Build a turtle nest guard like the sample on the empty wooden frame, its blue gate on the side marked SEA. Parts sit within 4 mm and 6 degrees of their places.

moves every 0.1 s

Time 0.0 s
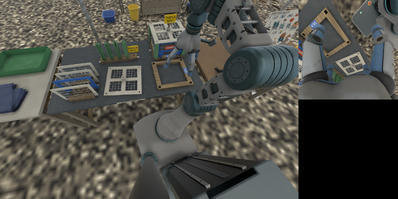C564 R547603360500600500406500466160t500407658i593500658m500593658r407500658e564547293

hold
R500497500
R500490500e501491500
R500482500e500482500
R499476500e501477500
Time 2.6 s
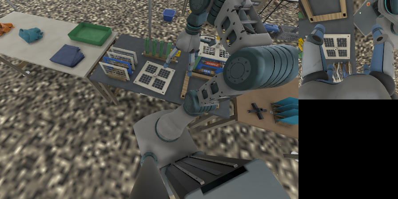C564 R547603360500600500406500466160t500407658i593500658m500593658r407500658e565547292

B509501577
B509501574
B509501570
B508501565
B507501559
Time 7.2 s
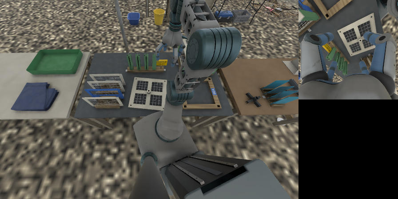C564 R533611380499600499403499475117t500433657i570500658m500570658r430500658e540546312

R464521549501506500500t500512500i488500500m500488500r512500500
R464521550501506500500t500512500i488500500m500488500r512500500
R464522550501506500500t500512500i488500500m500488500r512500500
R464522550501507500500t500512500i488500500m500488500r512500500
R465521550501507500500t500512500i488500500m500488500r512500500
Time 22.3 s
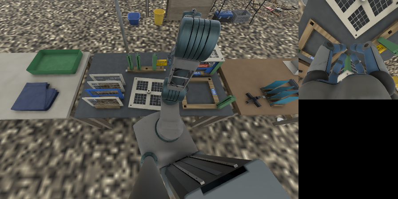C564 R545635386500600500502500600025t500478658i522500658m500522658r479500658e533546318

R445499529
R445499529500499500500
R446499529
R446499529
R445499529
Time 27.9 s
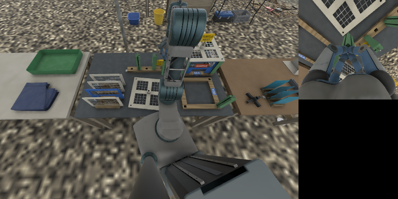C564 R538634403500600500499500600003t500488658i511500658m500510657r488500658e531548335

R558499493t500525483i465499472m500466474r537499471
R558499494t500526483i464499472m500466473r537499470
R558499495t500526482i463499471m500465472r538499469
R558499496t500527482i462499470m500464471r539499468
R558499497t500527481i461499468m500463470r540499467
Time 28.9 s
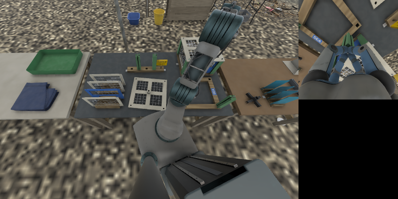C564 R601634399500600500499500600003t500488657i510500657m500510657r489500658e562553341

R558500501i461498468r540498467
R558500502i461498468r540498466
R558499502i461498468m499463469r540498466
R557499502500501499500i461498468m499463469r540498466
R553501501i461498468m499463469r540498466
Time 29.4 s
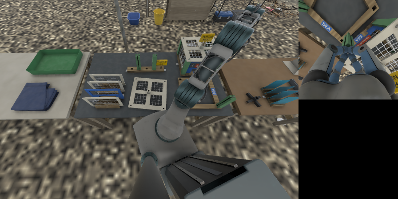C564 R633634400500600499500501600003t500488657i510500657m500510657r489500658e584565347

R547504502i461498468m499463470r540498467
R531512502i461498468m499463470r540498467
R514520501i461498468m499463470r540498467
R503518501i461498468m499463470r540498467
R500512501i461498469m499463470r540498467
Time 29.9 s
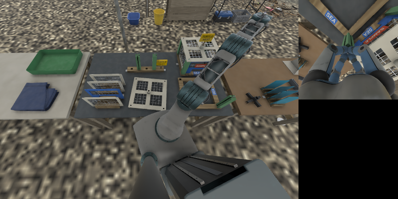C564 R647641400500600499500501600003t500488657i510500657m500510657r489500658e595577350

R500507501501500500500i461498468m499463469r540498466
R500504500i461497468m499463469r540498466
Ri461497468m499463469r540497466
Ri461497468m499463469r540497466
Ri461497468m499463469r540497466
Ri461497469m499463470r540497467
Ri461497469m499463470r540497467
Ri461497469m499463470r540497467
Ri461497469m499463470r540497467
Ri461497469m499463470r540497467
R500500500i462497469m499463470r540497467
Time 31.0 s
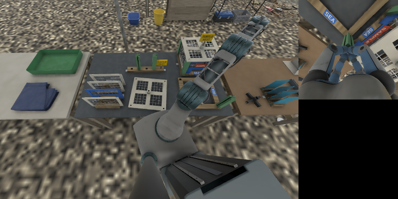C564 R647644400500600500500500600003t500488657i510500657m500510657r489500658e595577350

R500502500i462497468m499463470r540497466
R500504500500499499500i462497469m499463470r540497466
R499505499499499499500i462497469m499463470r540497466
R499504500i462497469m499463470r540497466
R500505500i462497469m499463470r540497466
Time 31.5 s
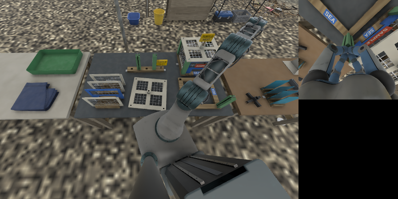C564 R647646400501600499499501600003t500488657i510500657m500510657r489500658e595577351

R500505500i462497469m499463470r540497466
R499505499i462497469m499463470r540497466
R499505500i462497469m499463470r540497466
R500505500i462497469m499463470r540497466
R500505500i462497469m499463470r540497466
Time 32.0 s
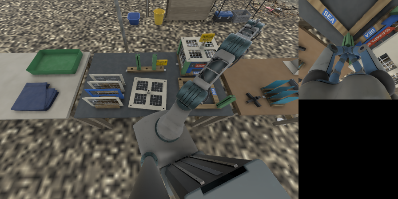C564 R647649400501600499499501600003t500488657i510500657m500510657r489500658e595577351

R500504500i462497469m499463470r540497466
R500504500i462497469m499463470r540497466
Ri462497469m499463470r540497466
Ri462497469m499463470r540497466
Ri462497469m499463470r540497466
Ri462497469m499464470r540497466
Rt500519489i473497482m499474483r529497480
Rt500505498i493499497m500494497r507499497
Rt500498500i502500500m500502500r498500500
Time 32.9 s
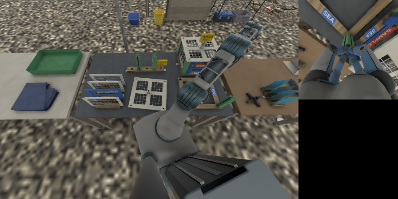C564 R647651400501600499499501600004t500488658i511500658m500511657r488500658e595577351

Rt500497500i504500500m500503500r497500500
Rt500494499i507500499m500506499r494500499
Rt500491499i511500499m500510500r491500499
Rt500493499r490500499
Rt500497500i505500500m500505501r495500500
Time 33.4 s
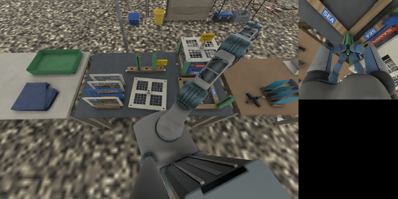C564 R647651400501600499499501600023t500478657i521500657m500520657r479500657e595577351

R500500500i501500500r499500500
Ri499500500
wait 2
R500497500
R499490500
R498480500
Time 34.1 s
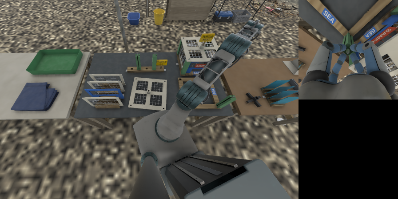C564 R647649400501600499499501600024t500478657i522500657m500522658r478500657e595577351

R493470501
R484468504501500501500
R465477508
R450487512
R441494515
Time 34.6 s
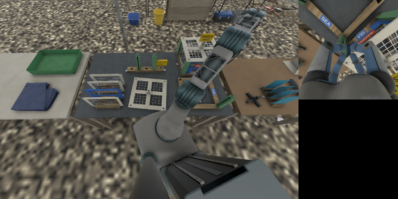C564 R633637404500600500499500600024t500478657i522500657m500522658r478500657e585568350

R439497515
R439498514
R438498515
R438499515e468488500
R439498515
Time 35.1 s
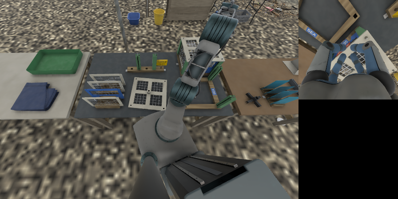C564 R600636412500600500499500600024t500478657i522500657m500522658r478500657e565558350

R440498515
R438498515
R438498515
R439498515
R439499515
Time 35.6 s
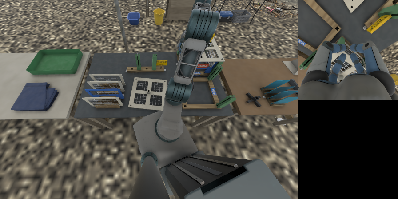C564 R567635420500600500499500600024t500478657i522500657m500522658r478500657e548556352

R438499515
R438498515
R439498515
R439499515
R441499514
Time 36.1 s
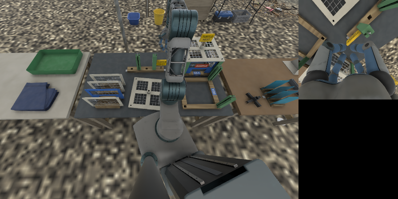C564 R534634429500600500499500600024t500478657i522500657m500522658r478500657e531558357

R448500513
R458505510
R475516506
R490522503
R498518501
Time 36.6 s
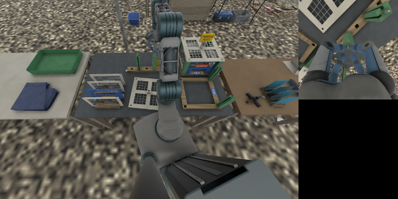C564 R515639433500600500499500600024t500478657i522500657m500522658r478500657e522562363

R500512500
R500507500
R501504500
hold
hold
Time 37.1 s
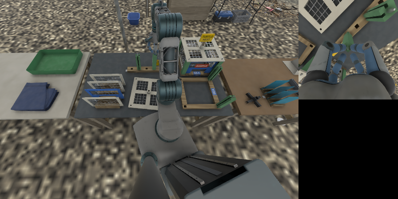C564 R515643433500600500499500600024t500478657i522500657m500522658r478500657e522562363

hold
R500507500
R500514500t500505500i496500500m500494499r504500500
R501516500
R501513499t500505500i496500500m500495500r504500500
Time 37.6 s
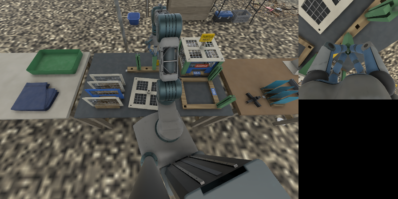C564 R515649433500600500499500600016t500482657i519500657m500517657r481500657e522563364

R501507499t500505500i496500500m500496500r504500500
R500502500t500505500i496500500m500496500r504500500
Rt500505500i496500500m500495500r504500500
Rt500505500i496500500m500498500r499500500
Rt500499500i496500500m500501500r499500500
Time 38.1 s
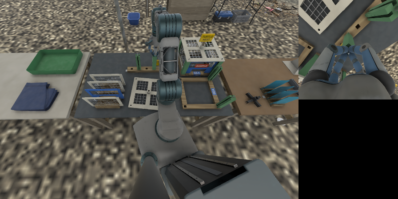C564 R515649433500600500499500600007t500488658i515500657m500514658r484500658e522564365

Rt500505497i492500496m500491495r509500496
Rt500515491i478500486m500475485r525500486
Rt500525483i466500474m500463473r536500474
R500499500t500526481i464500471m500461469r535500472
R500492500t500525482r534500473
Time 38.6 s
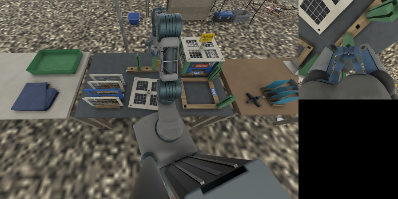C564 R515650433500600500499500600003t500490656i511500656m500512657r489500655e522564364

R500482499m500462470
R499470496r533500474
R497463491
R492471475
R490482458
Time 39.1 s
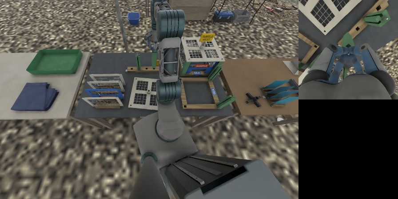C564 R513636425500600500499500600003t500490656i511500656m500512657r489500655e522558357

R499491448
R513497447
R527500449
R535500452e521488456
R537499453
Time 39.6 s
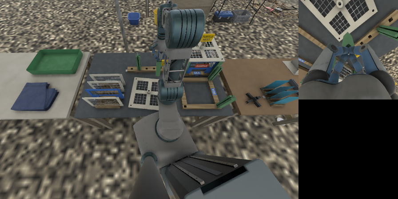C564 R524634399500600501499499600003t500490656i511500656m500512657r489500655e527547332

R538499453
R538499453
R538499454
R538500454
R537500453
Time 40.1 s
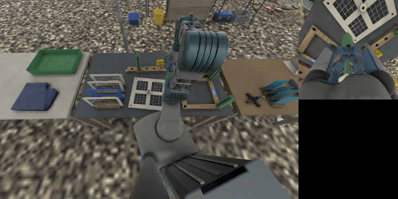C564 R543634373500600501499499600003t500490656i511500656m500512657r489500655e534547307

R537499453
R536499456499501500500
R527500467
R518500478
R513499484499500499500t500524484m501462469
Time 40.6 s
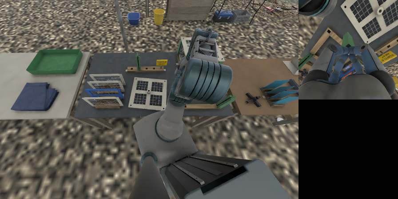C564 R557634355499600501500499600003t500490656i511500656m500512657r489500655e534553289

R512499485
R512499486e506505488
R513499486e528503481
R514499484e548501474
R515499481e547500474
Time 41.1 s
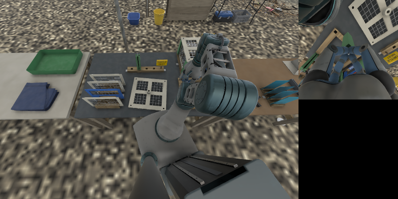C564 R564634347500600500500500600003t500490656i511500656m500512657r489500655e544555279

R513500481e534500478
R512500482e524500481
R514499482e518500482
R520500477e518499478
R524502470e517497474
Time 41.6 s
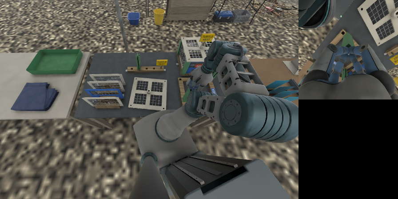C564 R572634337500600500500500600003t500490656i511500656m500512657r489500655e558555267

R521510474e521490480
R511520486e524484495
R504521495e518486504
R500514499e509492505
R499508500i465501471m501461468r533501474e504496504
